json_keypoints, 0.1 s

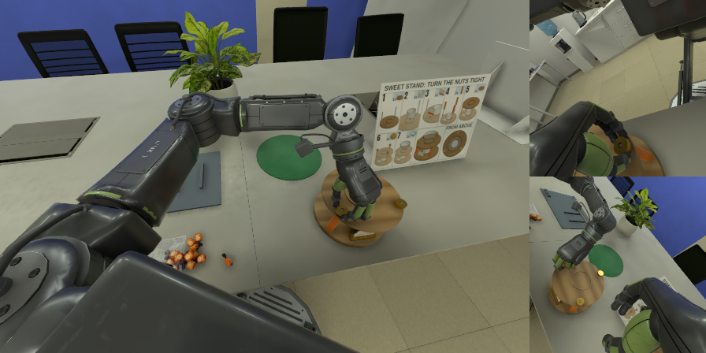R 423 -320 345, -2 -2 -100, 51 86 -3, 36, tips 15 21 125, 23 72 125, 6 73 125, -10 40 66, -22 39 60. L 358 -80 130, 0 -1 -100, 63 77 -1, 19, tips 17 -29 124, 25 -63 125, 7 -64 125, -10 -41 57, -22 -41 51. Base. Head 20 50. Camera 94 25 511, 60 22 -77, 34 -94 0
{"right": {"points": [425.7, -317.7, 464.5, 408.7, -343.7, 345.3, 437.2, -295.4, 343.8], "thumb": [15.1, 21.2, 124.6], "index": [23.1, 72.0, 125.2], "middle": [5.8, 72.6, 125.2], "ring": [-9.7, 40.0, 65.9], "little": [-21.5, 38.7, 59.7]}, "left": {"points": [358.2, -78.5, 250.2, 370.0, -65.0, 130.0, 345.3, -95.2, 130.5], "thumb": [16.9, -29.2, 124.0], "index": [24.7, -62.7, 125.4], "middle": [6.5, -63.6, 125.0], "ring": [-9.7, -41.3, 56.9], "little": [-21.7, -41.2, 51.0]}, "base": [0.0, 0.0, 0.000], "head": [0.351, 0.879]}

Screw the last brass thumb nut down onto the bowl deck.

{"right": {"points": [425.7, -317.7, 464.6, 408.7, -343.9, 345.3, 437.3, -295.5, 343.9], "thumb": [15.3, 21.4, 124.8], "index": [23.2, 71.9, 125.2], "middle": [5.8, 72.7, 125.2], "ring": [-9.7, 40.0, 65.0], "little": [-21.3, 38.6, 59.7]}, "left": {"points": [358.8, -80.9, 250.7, 368.6, -77.5, 130.5, 346.7, -87.7, 130.9], "thumb": [16.9, -41.4, 120.8], "index": [22.8, -53.5, 122.6], "middle": [6.1, -58.9, 122.9], "ring": [-10.7, -42.2, 55.9], "little": [-21.4, -41.3, 50.7]}}
